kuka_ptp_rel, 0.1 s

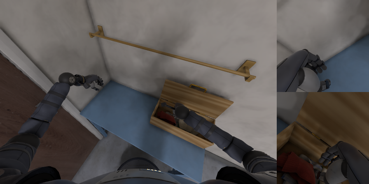R joints 14 41 -46 105 3 -75 78, 472 -260 144, -2 1 -100, 88 -47 -2, 20, tips 15 29 125, 21 64 125, 4 65 125, -13 65 122, -28 67 109. L joints 26 39 -21 89 59 -58 -13, 604 273 278, 8 -14 -99, -88 45 -14, 24, tips 15 -27 124, 21 -66 125, 4 -66 126, -13 -66 122, -28 -69 109. Torso joints 892. Base. Head 0 52. Camera 125 0 836, 61 0 -79, 0 -100 0

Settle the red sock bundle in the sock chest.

R: PTP_REL {A1 0.43, A2 -1.59, A3 -0.40, A4 -2.19, A5 -0.27, A6 0.61, A7 -0.24}
R: GRIP(20.4)
L: GRIP(24.5)
